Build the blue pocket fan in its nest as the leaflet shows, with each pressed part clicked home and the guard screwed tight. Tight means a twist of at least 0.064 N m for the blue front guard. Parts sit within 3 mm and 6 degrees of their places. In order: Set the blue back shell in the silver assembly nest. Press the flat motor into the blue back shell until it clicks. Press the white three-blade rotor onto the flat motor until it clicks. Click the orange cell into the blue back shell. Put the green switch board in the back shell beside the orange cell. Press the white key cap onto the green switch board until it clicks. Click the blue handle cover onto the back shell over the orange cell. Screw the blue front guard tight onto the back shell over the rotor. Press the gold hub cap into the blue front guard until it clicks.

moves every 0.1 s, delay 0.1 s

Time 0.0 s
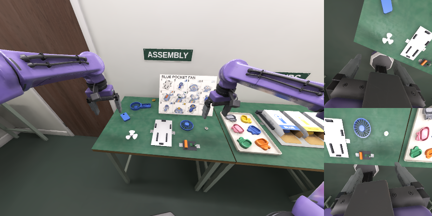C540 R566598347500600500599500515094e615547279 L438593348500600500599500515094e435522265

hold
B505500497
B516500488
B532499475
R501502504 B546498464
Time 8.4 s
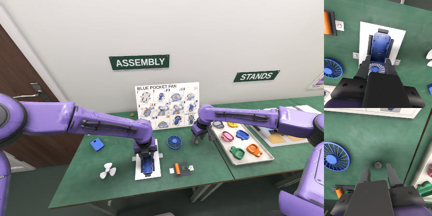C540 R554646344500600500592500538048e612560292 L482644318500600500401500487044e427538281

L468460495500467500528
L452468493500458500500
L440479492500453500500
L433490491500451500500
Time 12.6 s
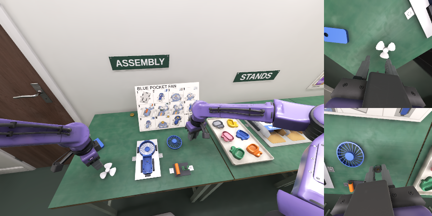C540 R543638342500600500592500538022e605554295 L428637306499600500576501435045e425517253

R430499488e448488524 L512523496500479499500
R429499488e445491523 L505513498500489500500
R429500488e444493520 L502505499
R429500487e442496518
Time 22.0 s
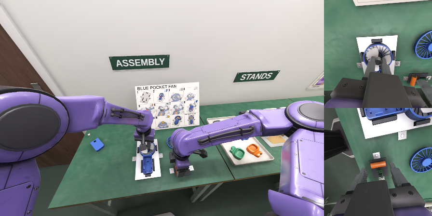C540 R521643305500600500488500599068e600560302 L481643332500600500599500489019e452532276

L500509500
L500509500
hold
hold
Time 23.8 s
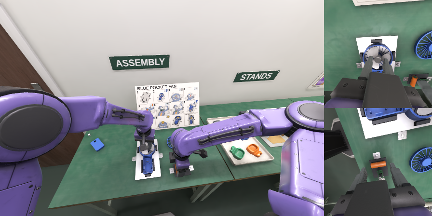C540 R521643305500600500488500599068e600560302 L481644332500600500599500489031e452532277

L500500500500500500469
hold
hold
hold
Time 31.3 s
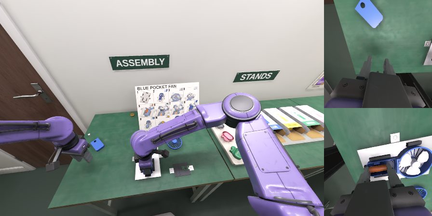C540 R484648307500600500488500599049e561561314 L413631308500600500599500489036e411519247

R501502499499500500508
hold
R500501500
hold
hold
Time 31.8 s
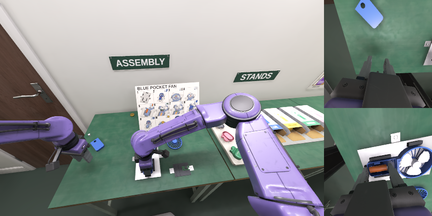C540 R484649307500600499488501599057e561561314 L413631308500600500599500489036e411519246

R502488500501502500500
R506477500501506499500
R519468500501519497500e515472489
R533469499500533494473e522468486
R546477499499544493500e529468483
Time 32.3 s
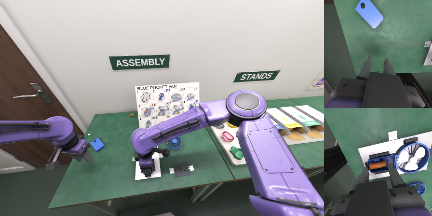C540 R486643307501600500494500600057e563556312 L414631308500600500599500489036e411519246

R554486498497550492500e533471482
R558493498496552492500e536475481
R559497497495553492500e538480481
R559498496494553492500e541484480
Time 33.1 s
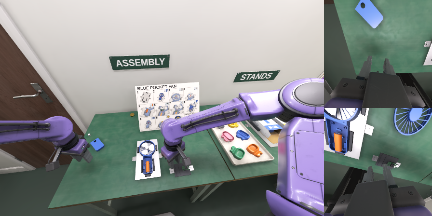C540 R519637306509598485583501556030e586543300 L414631308500600500599500489036e411519246

R536518497494536497500
R522516498496523498500
R511511499
hold
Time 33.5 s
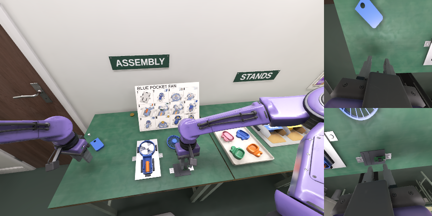C540 R531641305504597475599500516030e597544296 L413631308500600500599500489036e410519246

hold
hold
hold
R501506500
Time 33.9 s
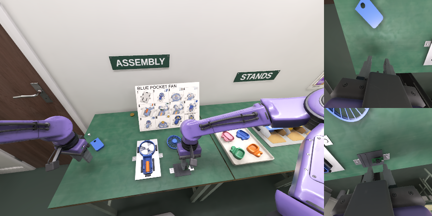C540 R532643305503597474599500512030e597545295 L414631308500600500599500489036e411519246

R502512501
R502517500
R501518500
R501514500
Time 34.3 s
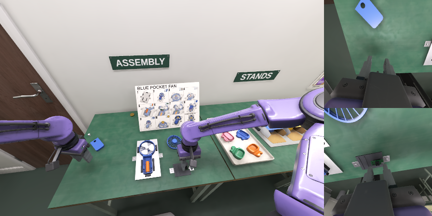C540 R532646305503597474599500512030e597546297 L414631308500600500599500489036e411519246

R500509500
hold
hold
hold
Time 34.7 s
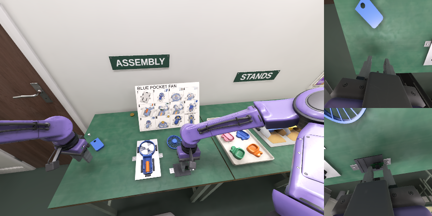C540 R532649305503597474599500512030e596547298 L413631308500600500599500489036e411519246

R500500500500500500470
hold
hold
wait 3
R498486501e504496496 L492501513
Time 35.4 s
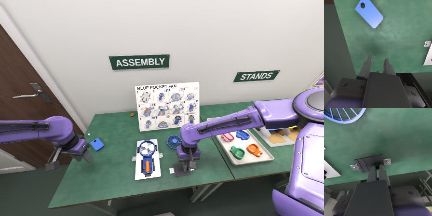C540 R532649305503597474599500512011e596547298 L413631308500600500599500489036e411519246

R492473502e502490493 L484503526
R475464505e488485498 L473506543
R457465509e469484506 L466508554
R441475513e451488516 L461509562
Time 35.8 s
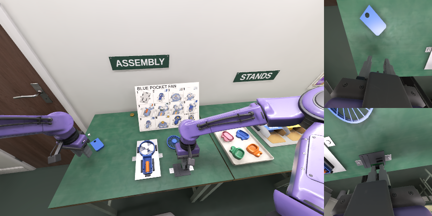C540 R528642306503597475599500512011e595545297 L408632317500600500599500489036e408522251

R431485514e440495521 L458509565
R426494514e435502523 L458509566
R424499514e433507521 L459509566
R424504514e433513519 L460513565
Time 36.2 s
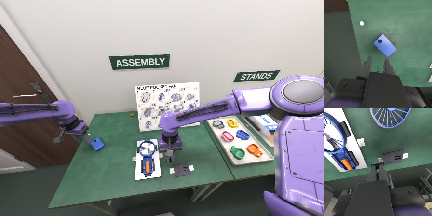C540 R509637310504597474599499512011e579542302 L396634336500600499599499489036e404533264

R427509514e435518515 L462518562
R440519512e445523513 L469527550
R456526509 L478532535
R475523505 L488526519
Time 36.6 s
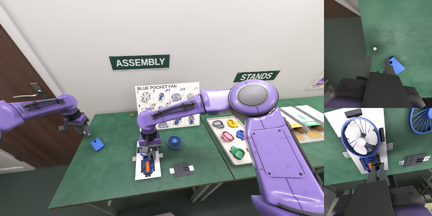C540 R488640314504596474599499512011e559547307 L385640354501600499599499489036e403550278

R489515502 L495516509
hold
hold
hold
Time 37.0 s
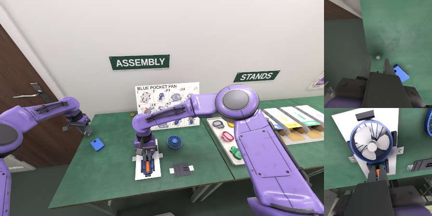C540 R483645315503597474599500512011e552551309 L383646358500600500599500489036e403558283

hold
R500502500
R500503500
R500505500
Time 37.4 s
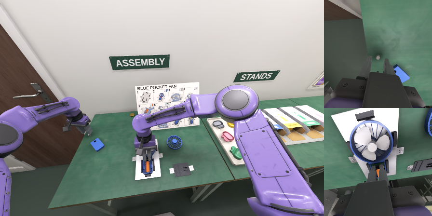C540 R483645315503597474599500512011e552551309 L383646358500600500599500489036e403558283

R500507500
R500507500
R500507500
R500505500
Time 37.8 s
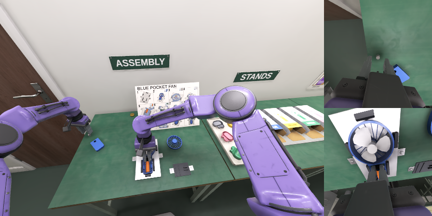C540 R483647315503597474599500512011e552552310 L383646358500600500599500489036e403558283

hold
hold
hold
R500501500500500500510
R500501500500500500506
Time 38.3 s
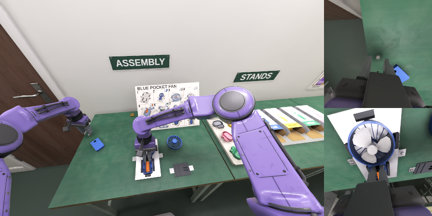C540 R483648315503597474599500512011e551553310 L383646358500600500599500489036e403558283

hold
hold
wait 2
R501487500500498500500 L500504500
R504474501501495500500 L500508500
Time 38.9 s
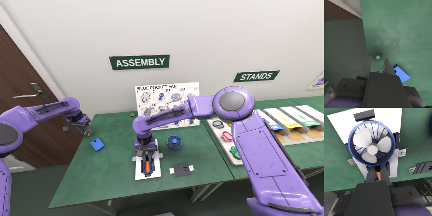C540 R483648315503597474599500512017e551553310 L383646358500600500599500489036e403558283

R514458503502486501500e520480492 L500513500
R528452506504476501536e532478491 L500514500
R545459510505467502500e545482492 L500513500
R558472513506463502500e555489493 L500511500
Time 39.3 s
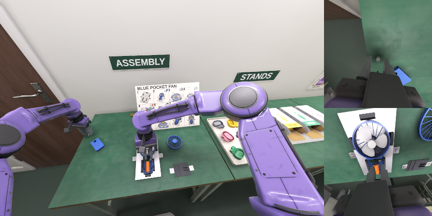C540 R486638316505597477597500523022e556548308 L383649358500600500599500489036e404560284

R567486515505461503500e562497493 L500508500
R570494516505461503500e567505492
R572498516505461503500e571511489 L500502500
R572499516505461504500e573517484 L500501500500500500464
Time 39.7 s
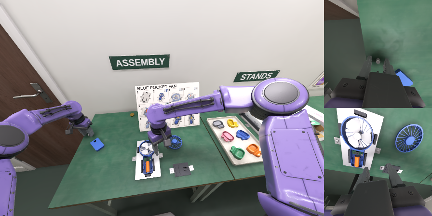C540 R504631320509599486581501559053e574545306 L383652358500600500599500489036e403562284

R572500516505461504500e574523479
R572501516504460505500e573529473
R571501515503460505500e572533467
R571501515502460505500e568537461
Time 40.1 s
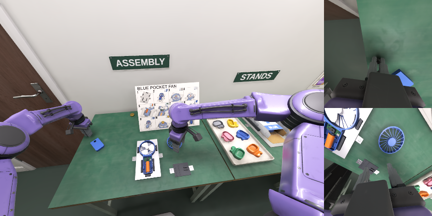C540 R526631325508600495550501586053e597551300 L383652358500600500599500489010e403562284

R571501514502461505500e563541456
R570502514501462505500
R564501512501468504500
R554501510501475503500
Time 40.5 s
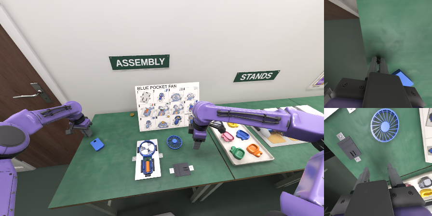C540 R547631330503600499511500599053e617563287 L383652358500600500599500489010e403562284

R536501506500484502500 L500500500
hold
hold
hold
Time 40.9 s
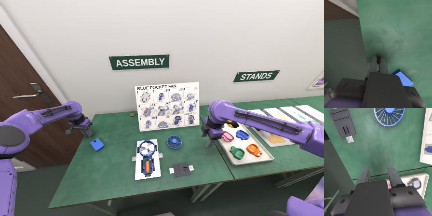C540 R561631332499600500489500599053e625571278 L383652358500600500599500489010e403562284

hold
R501500500
L500497500
L502486499
L506472498
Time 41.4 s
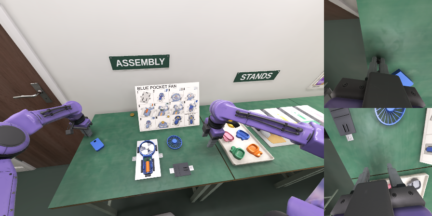C540 R562631333500600500488500599053e625571278 L383652358500600500599500489010e403562284

L519460492
L534456486
L550465479
L560478474
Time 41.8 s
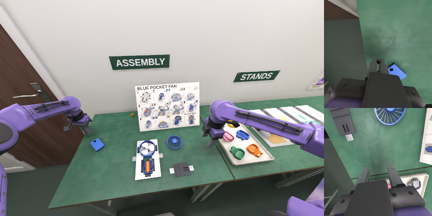C540 R562631333500600500488500599053e626571278 L387643356500600501599500489010e404553281

L566490472499500500500
L569497471
L570500470e526470488
L571500469e527473489
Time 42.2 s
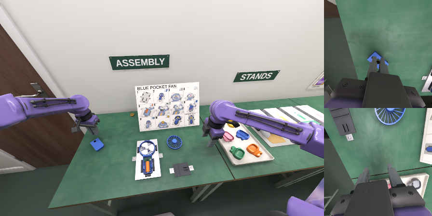C540 R562631333500600500488500599053e625571278 L406637349500600501599500489010e411539276

L571500469
L571500470
L571501470
L571501470
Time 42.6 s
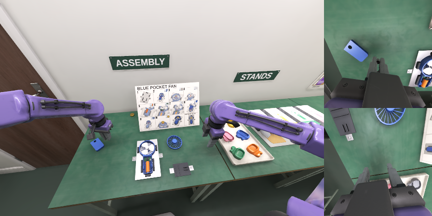C540 R562631333500600500488500599053e625571278 L428637339500600500599501489010e420531273

L571500470
L570500470
L570500470
L570501471
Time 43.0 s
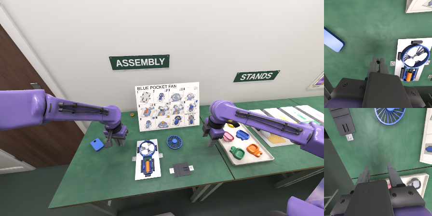C540 R562631333500600500488500599053e625571278 L450637330499600500599501489010e432526270

L570502471
L568506472
L557514476
L543521481
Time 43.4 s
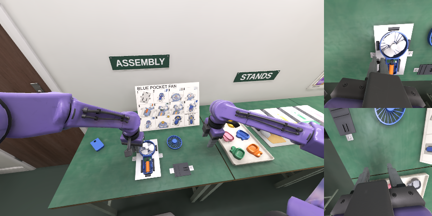C540 R562631333500600500488500599053e625571278 L471637322499600500599501489010e445524268

L526518488
L513512494
hold
hold
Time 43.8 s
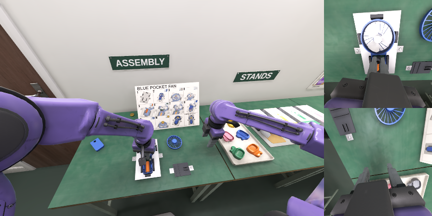C540 R562631332500600500488500599053e625571278 L482643317500600500599500489010e453525269

hold
hold
L500501501
L500503501
L500505500
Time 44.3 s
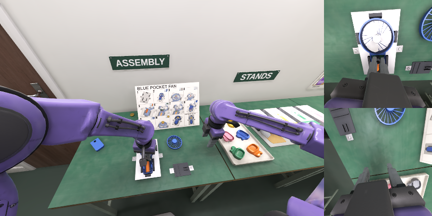C540 R562631333500600500488500599053e625571278 L483643317500600500599500489010e453526269

L500506500
L500506500
L500506500
hold
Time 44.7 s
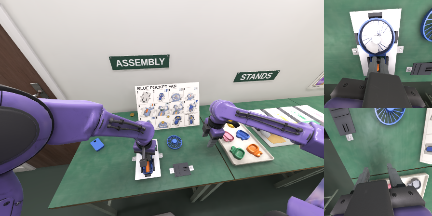C540 R562631333500600500488500599053e625571278 L483645317500600500599500489010e454527270

L500503500
hold
hold
L500501500500500500512
hold
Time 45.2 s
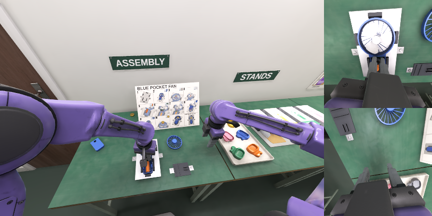C540 R562631333500600500488500599053e625571278 L483646317500600500599500489015e454527270

L500500500
L500494499
L500489499e494495496
L500489499
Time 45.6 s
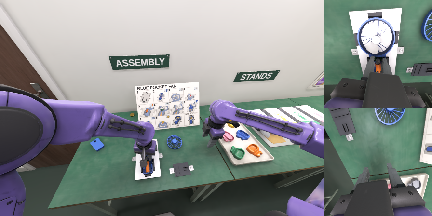C540 R562631333500600500488500599053e625571278 L483645317500600500599500489022e454527270

hold
hold
hold
L500499501
L500499501500500500478
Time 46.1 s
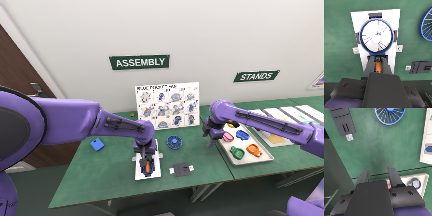C540 R562631333500600500488500599053e625571278 L483643317500600500599500489022e453526269

hold
hold
hold
L500503499
L500510499
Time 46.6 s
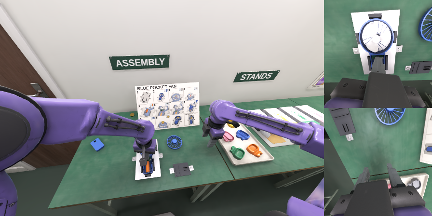C540 R562631333500600500488500599053e625571278 L483643317500600500599500489000e453526269

L499515499
L499517500
L499517500
hold
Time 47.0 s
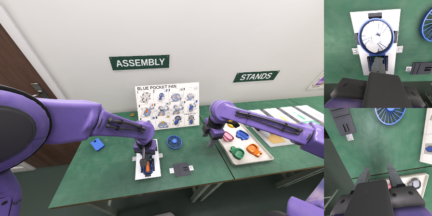C540 R562631333500600500488500599053e625571279 L483645317500600501599500489000e453527271

hold
hold
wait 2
L499503500
L495490501499499500500
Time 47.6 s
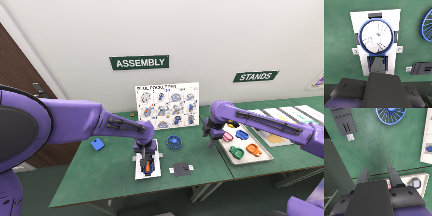C540 R562631333500600500488500599053e625571279 L483645318500600501599500489000e453527272

L479481506499493500500
L461474511500487500500
L445477515500481500500
L435486517500477500540
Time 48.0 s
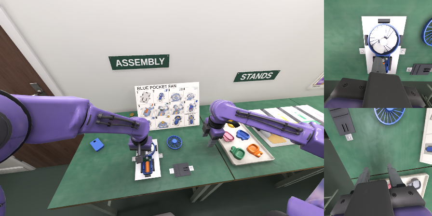C540 R562631332500600500488500599053e625571278 L476639319500600500600500497000e450524268

L431495520500476500540
L430499521500475500540
L430500521500475501532
L429499520500475501500
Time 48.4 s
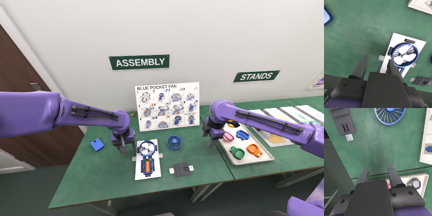C540 R562631332500600500488500599053e625571278 L455637325500600500597500522071e441523267

L428499520500475501500
L429500520500475500500
L429501521500475500500
L429502520500475501500e472514510
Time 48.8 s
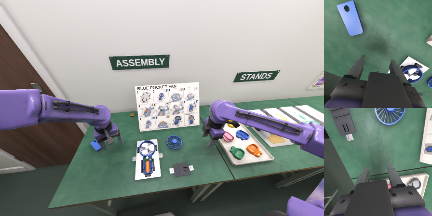C540 R562631333500600500488500599053e625571278 L434637331500600500588500547072e433525269

L430506520500476501500
L433512519500476501500
L446521515500479501500
L463528510500484501500
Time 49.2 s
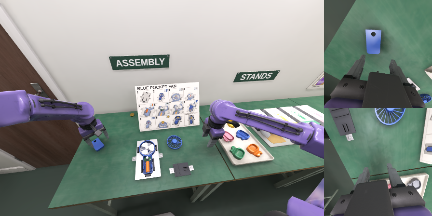C540 R562631333500600500488500599053e625571278 L413639338500600500573500569072e424530273

L480524506501490501500
hold
L497506501501498500500
hold
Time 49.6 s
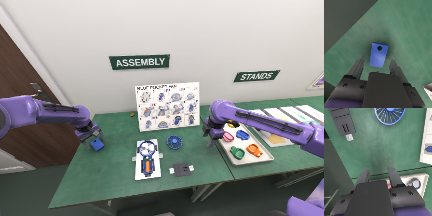C540 R562631332500600500488500599053e625571278 L405646339500600500564500576072e421536277

L500501500
hold
hold
hold
L500506500
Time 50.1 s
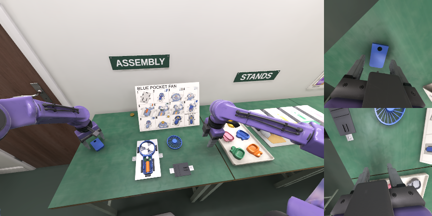C540 R562631333500600500488500599053e625571278 L405646339500600500564500577072e421536278

L500513500
L500518500
L500519500
L500514500
